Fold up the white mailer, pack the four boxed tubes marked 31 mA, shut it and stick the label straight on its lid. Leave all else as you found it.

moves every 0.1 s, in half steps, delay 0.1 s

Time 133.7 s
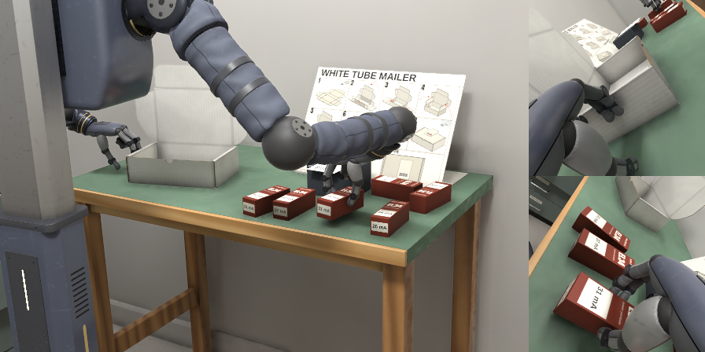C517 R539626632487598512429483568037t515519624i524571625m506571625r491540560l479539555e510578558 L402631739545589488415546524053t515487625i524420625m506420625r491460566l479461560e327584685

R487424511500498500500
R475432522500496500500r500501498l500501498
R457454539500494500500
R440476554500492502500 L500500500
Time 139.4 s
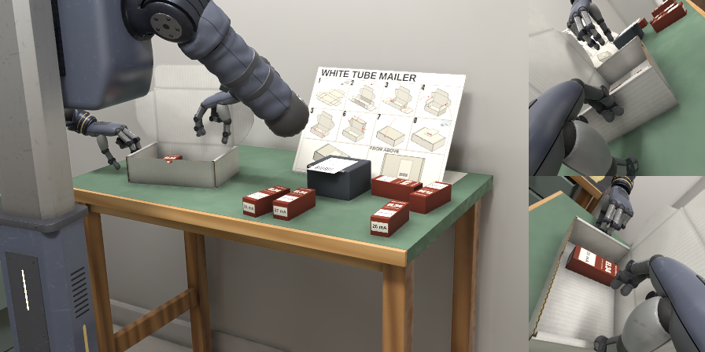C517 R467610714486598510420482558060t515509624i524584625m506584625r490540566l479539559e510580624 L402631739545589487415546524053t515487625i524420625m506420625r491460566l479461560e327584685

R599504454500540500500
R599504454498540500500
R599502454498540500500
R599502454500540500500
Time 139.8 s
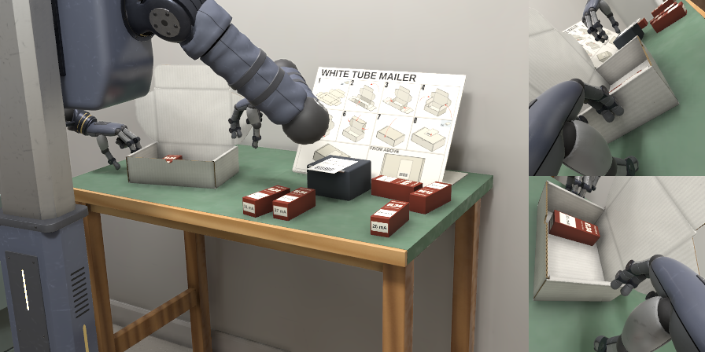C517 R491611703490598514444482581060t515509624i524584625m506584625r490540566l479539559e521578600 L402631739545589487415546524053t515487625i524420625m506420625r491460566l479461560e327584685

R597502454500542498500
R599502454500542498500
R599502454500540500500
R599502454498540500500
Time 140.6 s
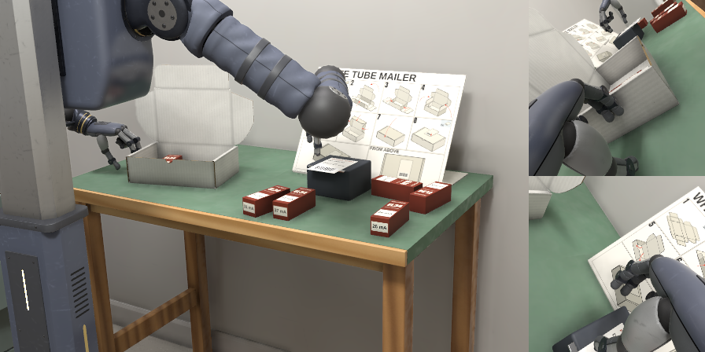C517 R532611684499598518498482598060t515509624i524584625m506584625r490540566l479539559e526569575 L402631739545589487415546524053t515487625i524420625m506420625r491460566l479461560e327584685

R595502458500542500500
R591504458498542500500
R587502459498540498500
R583502461500540498500
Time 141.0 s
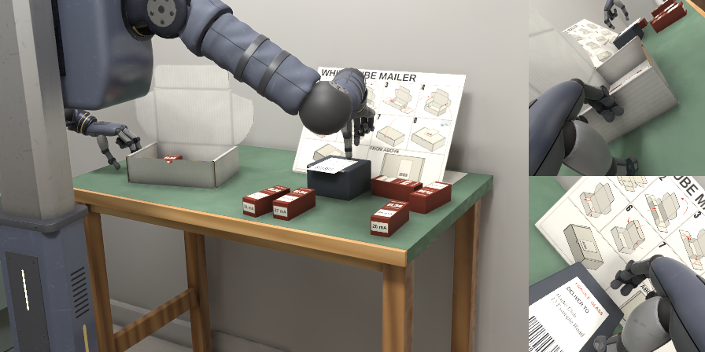C517 R555612674505599516531483593060t515509624i524584625m506584625r490540566l479539559e526565566 L402631739545589488415546524053t515487625i524420625m506420625r491460566l479461560e327584685

R579504463500542500500
R574510467500542500500
R566520472498538498500
R543540483498526498500
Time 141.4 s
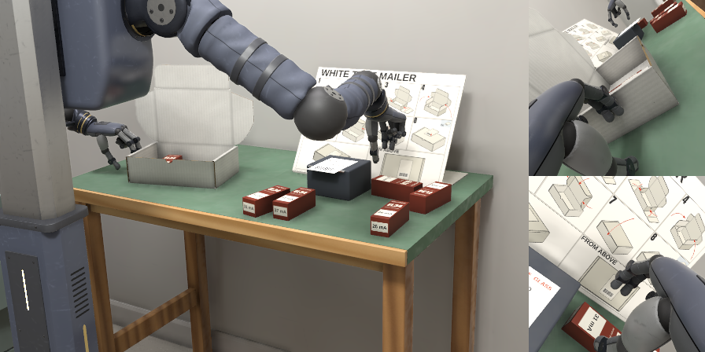C517 R571614667510599514558483580060t515509624i524584625m506584625r490540566l479539559e523569566 L402631739545589488415546524053t515487625i524420625m506420625r491460566l479461560e327584685

R521552491500514500500
R504538496
R500514500
hold
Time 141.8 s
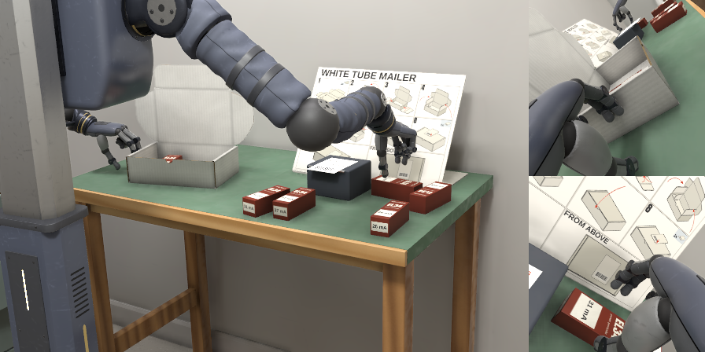C517 R574622666510599514563483576060t515509624i524584625m506584625r490540566l479539559e520573567 L402631739545589488415546524053t515487625i524420625m506420625r491460566l479461560e327584685

hold
R506520498500506498500t500504500i500495500m500496500
R514542497500510500500t500505500m500495500
R510550499t500505500i500495500
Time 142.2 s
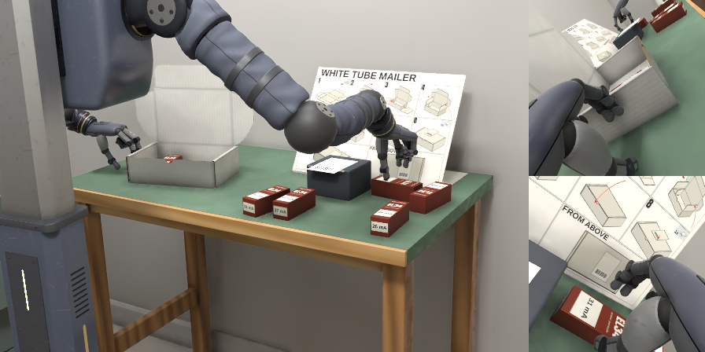C517 R574625665511598513565483574056t515511624i524582625m506582625r490540566l479539559e519574568 L402631739545589488415546524053t515487625i524420625m506420625r491460566l479461560e327584685

R504544500t500504500i500495500m500495500
R500526500t500504500i500495500m500495500
R500508500t500504500i500495500
Rt500504500i500495500m500496500
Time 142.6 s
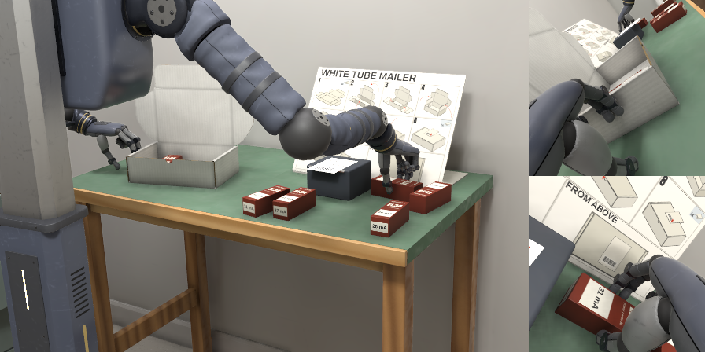C517 R576632665511599513566483573045t515516624i524575625m506576625r490540566l479539559e517578571 L402631739545589488415546524053t515487625i524420625m506420625r491460566l479461560e327584685

Rt500504500i500495500m500496500
Rt500504500i500495500m500496500
Rt500499500i500501500m500496500
Rt500503500i499499500m501500500
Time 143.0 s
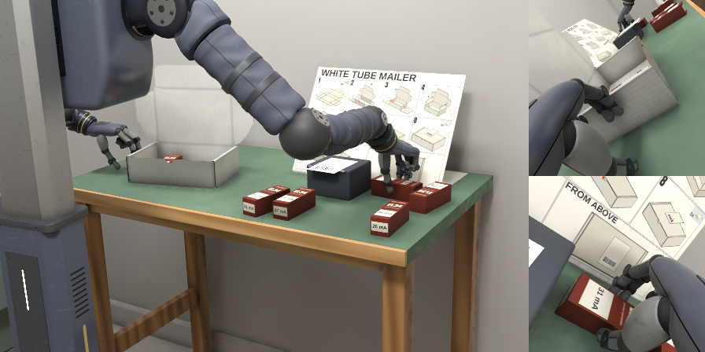C517 R576632665511599513566483573039t515518625i524572626m506572625r490540566l479539559e517578571 L402631739545589488415546524053t515487625i524420625m506420625r491460566l479461560e327584685

Rt501508498i499497499m500498499r500500499l500500499
Rt501513498i499494499m500497499r500500497l501500497
Rt501512498m500495499
Rt500512498i500493499m500494499r500500497l501501497
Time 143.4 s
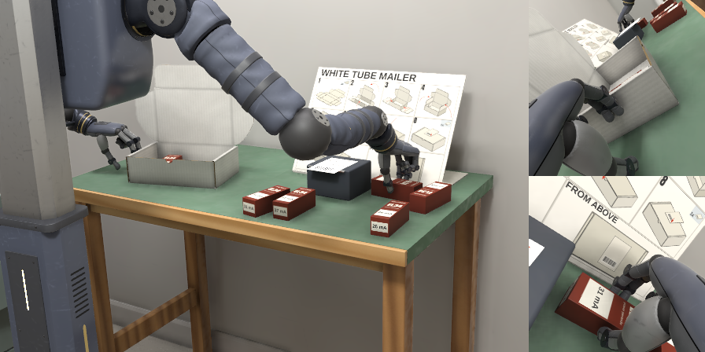C517 R576632665511599513566483573038t515519624i524572625m506572625r490540564l479539558e517578571 L402631739545589488415546524053t515487625i524420625m506420625r491460566l479461560e327584685

Rr500500497l501500497
R500496500l500500498
R500470500t501512498r500500497l500500498
R500442500
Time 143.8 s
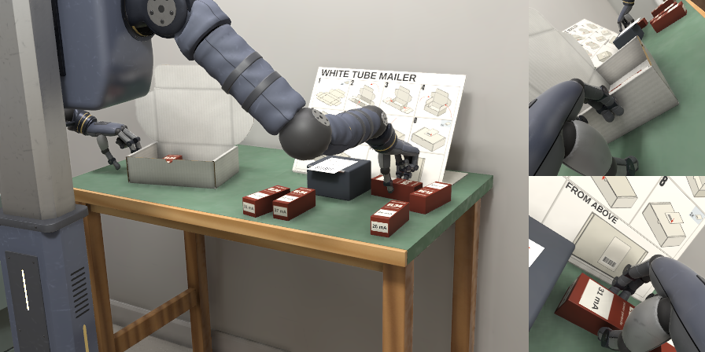C517 R576630665511599513566483573037t515519624i524571625m506572625r490540560l479539554e518577570 L402631739545589488415546524053t515487625i524420625m506420625r491460566l479461560e327584685

R500426500i499494499r500501497l500501498
R496422500
R486422507500490500500
R469430514498478500500r499501498l500501499
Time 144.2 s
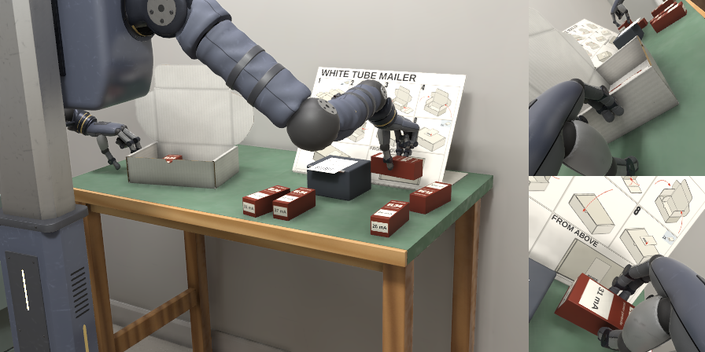C517 R575616665511598513565483574037t515519624i524571625m506572625r490541558l479540552e521573568 L402631739545589488415546524053t515487625i524420625m506420625r491460566l479461560e327584685

R446452525498466500500
R426476535500456500500
R415492541502452500500t502512498r500502499l500501499
R411498542502450500500
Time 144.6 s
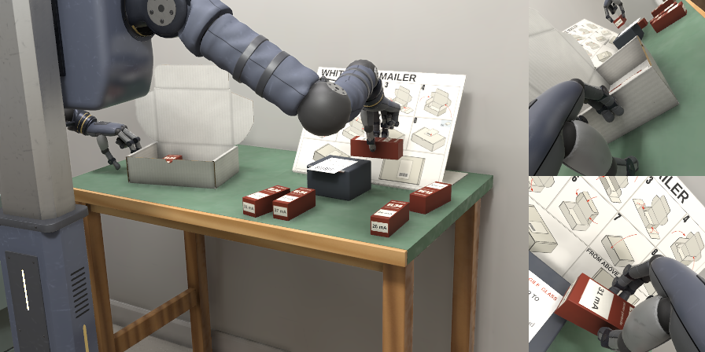C517 R562607671508599515543483589037t515519624i524571625m506572625r490542556l478541551e525566566 L402631739545589488415546524053t515487625i524420625m506420625r491460566l479461560e327584685

R407500544500450502500
R403500544500452502500
R403498546500452500500
R401500546500452500500
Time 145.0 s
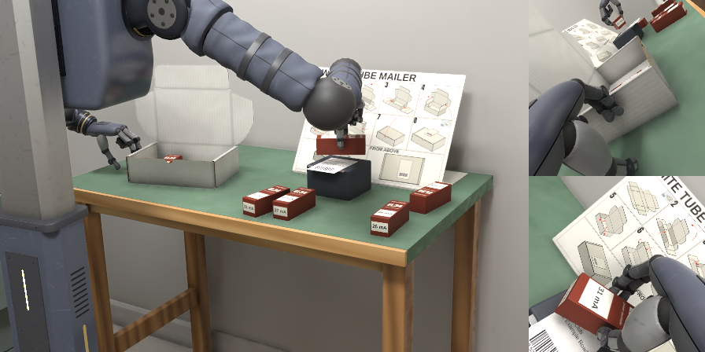C517 R542607681502599517509483598037t516519624i524571625m506571625r490543556l478542551e528564569 L402631739545589488415546524053t515487625i524420625m506420625r491460566l479461560e327584685

R401498548502452502500
R401500548502450502500
R401500548500450500500
R401500546500452500500
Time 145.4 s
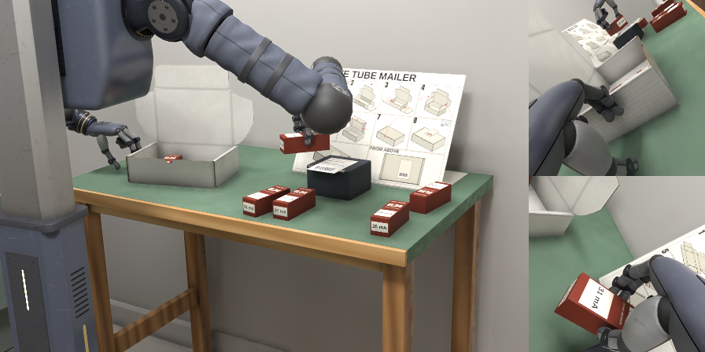C517 R517607692495599516468483593037t516519624i524571625m506571625r490543556l478542551e527570584 L402631739545589488415546524053t515487625i524420625m506420625r491460566l479461560e327584685

R401498546500452502500
R401498546500452502500
R401498548500452500500
R401498548500452500500
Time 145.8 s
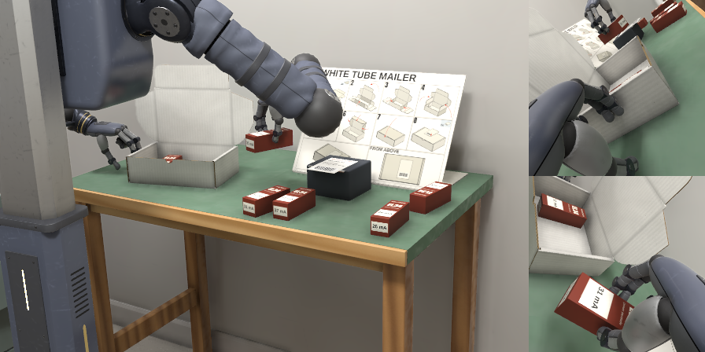C517 R496607702489599513437483576037t516519624i524571625m506571625r490543556l478542551e524575602 L402631739545589488415546524053t515487625i524420625m506420625r491460566l479461560e327584685

R401498548500452502500
R401500546500452502500
R401500546502452500500
R401498546502456500500
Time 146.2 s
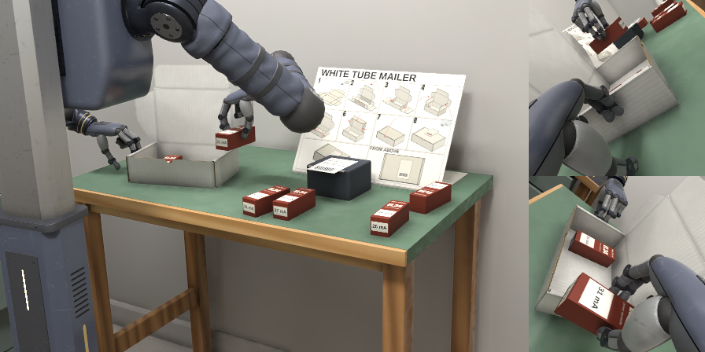C517 R477607711485599509417483553037t516519624i524571625m506571625r490543556l478542551e518576617 L402631739545589488415546524053t515487625i524420625m506420625r491460566l479461560e327584685

R401498546500466500500
R405502544500480500500
R413514541500492500500t500512498m500495498
R426530533
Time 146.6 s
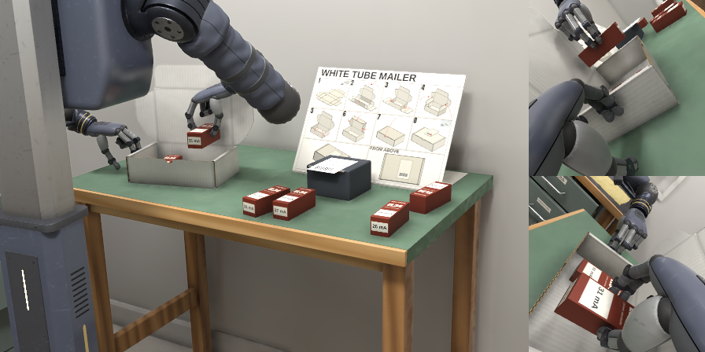C517 R454609722484599505407483533037t516519624i524571625m506571625r490543556l478542551e504575639 L402631739545589488415546524053t515487625i524420625m506420625r491460566l479461560e327584685

R450552523
R471568512
R477568509
R469556510
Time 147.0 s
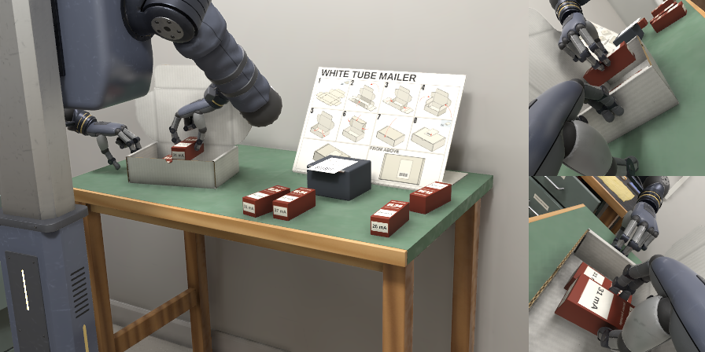C517 R445621725484599505407483533037t515519624i524571625m507571625r490543556l478542551e495578642 L402631739545589488415546524053t515487625i524420625m506420625r491460566l479461560e327584685

R457532513
R449512517
R451502519
R461500514
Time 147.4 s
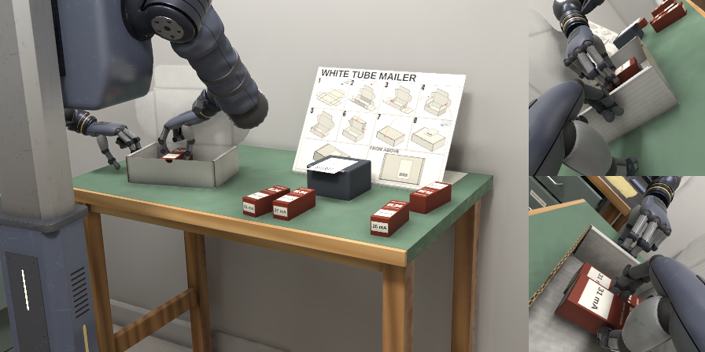C517 R435626729484599505407483533037t515519624i524571625m507571625r490543556l478542551e488579646 L402631739545589488415546524053t515487625i524420625m506420625r491460566l479461560e327584685

R490498503
R516500493
R529506490
R523514491
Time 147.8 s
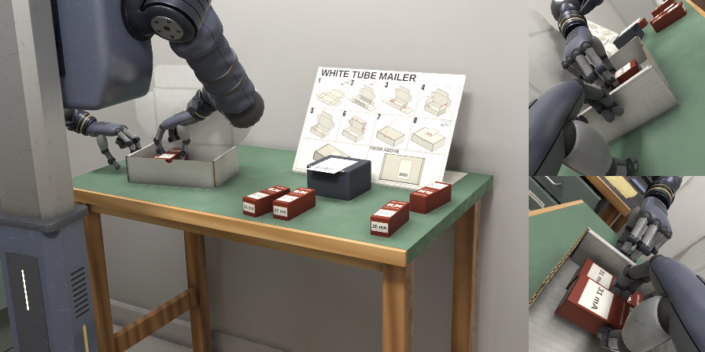C517 R436627729484599506407483533037t515519624i524571625m507571625r490543556l478542551e488579645 L402631739545589488415546524053t515487625i524420625m506420625r491460566l479461560e327584685

R512524495
R502528498
R498518500
hold
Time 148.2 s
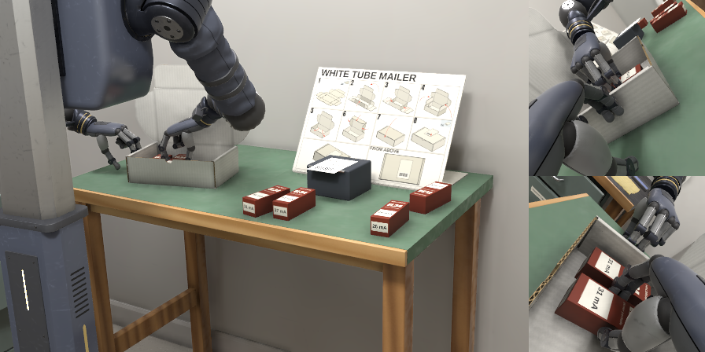C517 R437631728484598506407483533037t515519624i524571625m507571625r490543556l478542551e487580645 L402631739545589488415546524053t515487625i524420625m506420625r491460566l479461560e327584685

hold
R502502498t501509499i500496499m499496499
R504502498t500503500i500499500m500498500
R504498498t500499500i500501500m500501500
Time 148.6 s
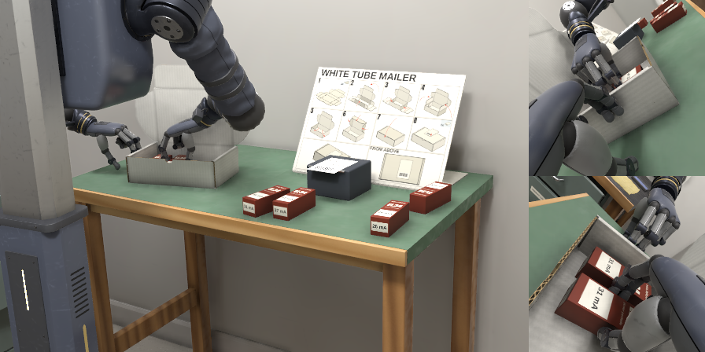C517 R438631728483598506407482533037t515519624i524571625m506572625r490543556l478542551e487580644 L402631739545589488415546524053t515487625i524420625m506420625r491460566l479461560e327584685

R502490500t500498500i500502500m500502500
R500460500t500497500i500503500m500503500
R502430500t500496500i500504500m500504500
R510416497t500492500i500511500m500510500r500498504l500498503
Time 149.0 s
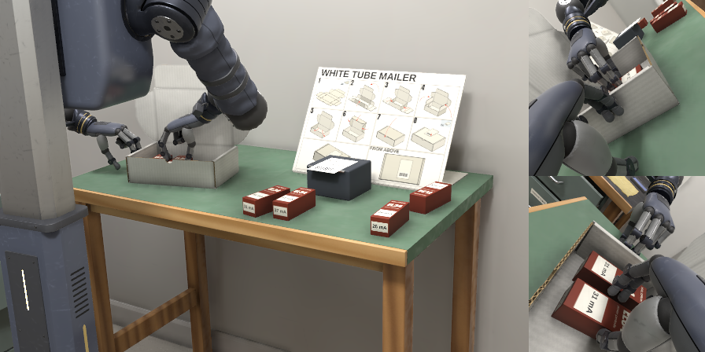C517 R438626728484599506407483533043t515516625i524574626m506574625r490543556l478542551e489580644 L402631739545589487415546524053t515487625i524420625m506420625r491460566l479461560e327584685

R521420489m500509500l500499503
R546442475r500498507l501498506
R568466464t500499500r500500504l501500504e558494464
R583486455500502502500r500500502l500500503
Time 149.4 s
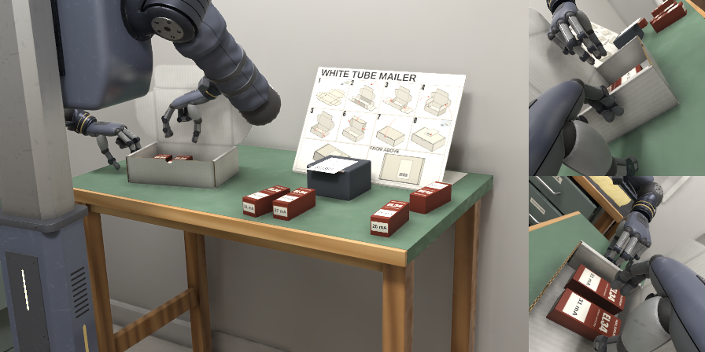C517 R445611724484599506407483534060t515509625i524584626m506584625r490541562l478540555e496577643 L402631739545589487415546524053t515487625i524420625m506420625r491460566l479461560e327584685

R589496454500508502500r500500502l500500502
R591502452498532500500r500500502
R593502450498556500500r500500502
R596502446500568500500r500500502l501500501
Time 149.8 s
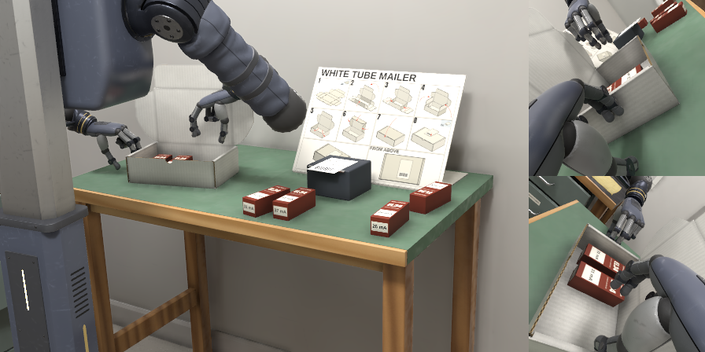C517 R464610714485599508414483548060t515509625i524584626m506584625r490541564l478540558e509578629 L402631739545589487415546524053t515487625i524420625m506420625r491460566l479461560e327584685

R598502444500570500500
R598502446500572500500r500499501l500499501
R597502448500572500500l500499501
R595502448500570500500
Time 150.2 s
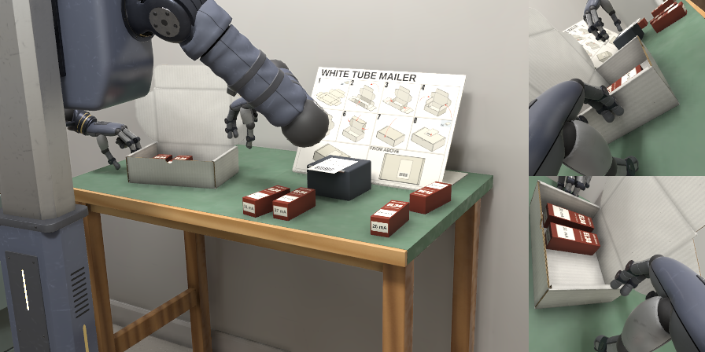C517 R486610703491598515450482585060t515509625i524584626m506584625r490540566l479539559e519580603 L402631739545589487415546524053t515487625i524420625m506420625r491460566l479461560e327584685

R598502446500570500500
R598502446498572500500
R597502448498572500500e474514436
R597504450498572498500
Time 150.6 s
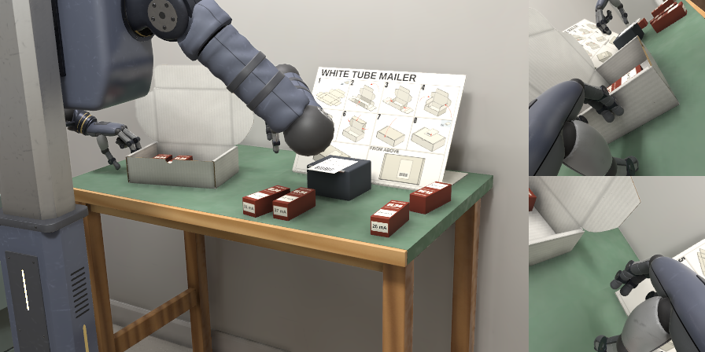C517 R510610690501598518506482598060t515509625i524584626m506584625r490540566l479539560e518580580 L402631739545589488415546524053t515487625i524420625m506420625r491460566l479461560e327584685

R597506448498572500500
R599504448500572500500
R599504448498572500500
R599504450498572500500
